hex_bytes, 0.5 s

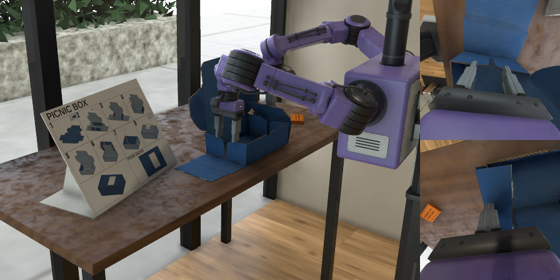R 218 542 1806, 0 100 1, -64 1 -77, 0. L 59 583 1614, -1 100 1, -77 -1 64, 56. Base. Camera 671, 0 35 94, 100 0 0

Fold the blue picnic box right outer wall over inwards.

7F081EAF58017658064C880080080080080080064A8008007FD
